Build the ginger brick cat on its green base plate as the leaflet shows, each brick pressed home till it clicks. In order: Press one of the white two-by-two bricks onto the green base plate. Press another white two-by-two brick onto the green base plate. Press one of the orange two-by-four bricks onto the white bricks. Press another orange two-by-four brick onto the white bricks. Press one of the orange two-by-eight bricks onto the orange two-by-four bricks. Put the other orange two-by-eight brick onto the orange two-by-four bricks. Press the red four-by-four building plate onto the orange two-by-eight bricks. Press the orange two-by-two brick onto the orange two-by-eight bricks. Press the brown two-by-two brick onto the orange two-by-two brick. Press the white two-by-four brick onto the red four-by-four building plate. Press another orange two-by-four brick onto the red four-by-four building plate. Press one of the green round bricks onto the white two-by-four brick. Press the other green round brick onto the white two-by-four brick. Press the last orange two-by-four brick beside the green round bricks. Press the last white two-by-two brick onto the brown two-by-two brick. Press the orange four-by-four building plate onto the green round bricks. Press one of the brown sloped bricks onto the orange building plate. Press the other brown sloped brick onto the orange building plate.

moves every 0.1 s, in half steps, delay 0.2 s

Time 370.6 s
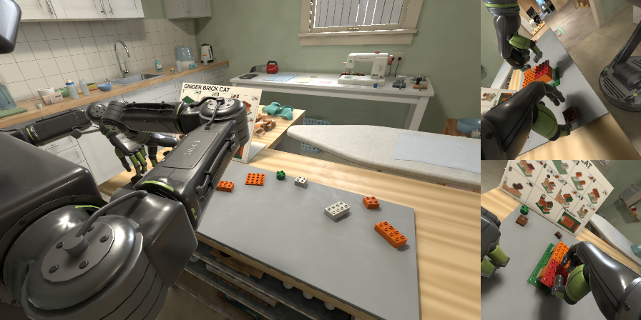C530 R437595407500600500563500577010t517529606i518565608m507543574r490540566l479539559e491544356 L399608422504600499411504546046t515484624i524423625m506423625r490460566l479461559e317569393

R506502499502466501500t500498501i500502501m500500502r500500501l500500501
R506502499502466501500r500500501
R506502499500466500500i499504502e529500486
R506502499500466500500
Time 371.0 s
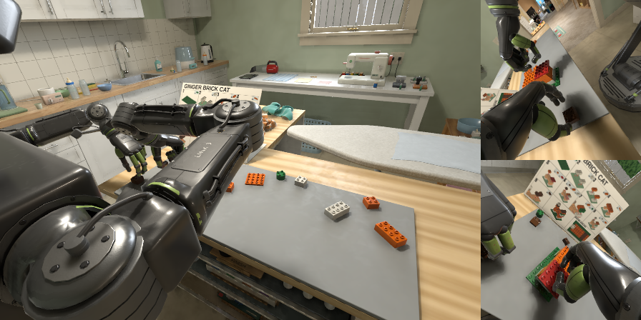C530 R438595407500600500541500591001t518535604i519559606m506543572r490540564l479539558e498544353 L399608422504600499411504546046t515484624i524423625m506423625r490460566l479461559e317569393

R506502499502468501500
R506502499502468501500
R506500499501466503500
R506500499499466502500
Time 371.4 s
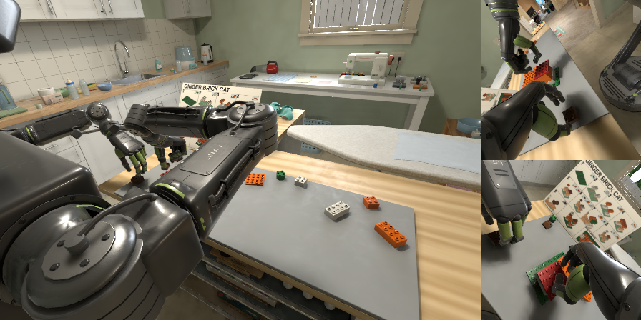C530 R439596408501600500516500599007t518531606i518563608m506543575r490540566l478539560e505545350 L399608422504600499411504546046t515484624i524423625m506423625r490460566l479461559e317568393

R506502499500466500500
R506502499502466501500e523504484
R506502499502468501500
R507500500500468500500
